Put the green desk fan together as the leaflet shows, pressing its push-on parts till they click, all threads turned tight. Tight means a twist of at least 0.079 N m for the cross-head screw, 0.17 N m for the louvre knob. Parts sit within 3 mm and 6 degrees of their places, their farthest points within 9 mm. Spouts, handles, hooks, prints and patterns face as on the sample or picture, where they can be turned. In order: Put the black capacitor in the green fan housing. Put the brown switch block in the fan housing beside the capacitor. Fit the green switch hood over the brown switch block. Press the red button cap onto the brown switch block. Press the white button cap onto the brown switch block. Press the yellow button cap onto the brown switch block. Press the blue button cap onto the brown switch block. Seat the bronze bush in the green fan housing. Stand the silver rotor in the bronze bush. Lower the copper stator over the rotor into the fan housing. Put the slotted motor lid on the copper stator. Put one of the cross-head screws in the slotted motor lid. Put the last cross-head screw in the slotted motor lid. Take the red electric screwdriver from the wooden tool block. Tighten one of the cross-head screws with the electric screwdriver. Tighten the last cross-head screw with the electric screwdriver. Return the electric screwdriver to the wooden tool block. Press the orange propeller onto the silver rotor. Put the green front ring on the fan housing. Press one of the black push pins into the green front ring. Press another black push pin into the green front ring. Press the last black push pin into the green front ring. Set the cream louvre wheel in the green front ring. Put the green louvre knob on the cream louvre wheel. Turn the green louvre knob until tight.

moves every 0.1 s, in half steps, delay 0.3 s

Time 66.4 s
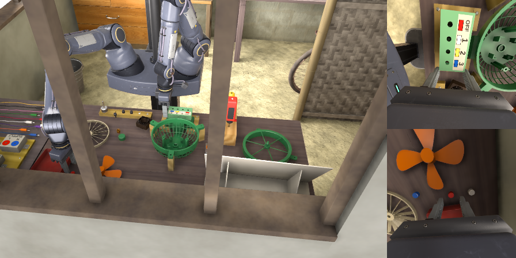C543 R380759469500600500469500405040e370667539 L473753549500600500489500401057e484618562

L500510502
L500510502
L500510502
L500510502
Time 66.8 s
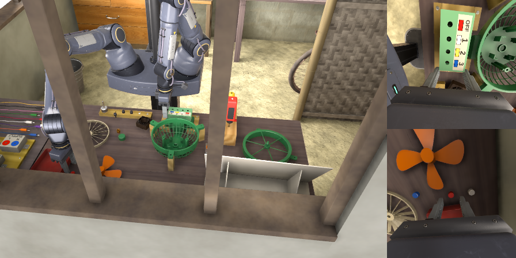C543 R380759469500600500469500405040e370667539 L473755549500600500489500401057e483619561

L502508502
L502508502
L502510502
L500510502
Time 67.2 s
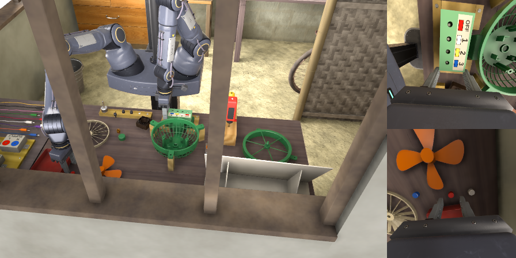C543 R380759469500600500469500405040e370667539 L472757549500600500489500401057e481621559

L500510502
L500510502
L502508502
L502506502
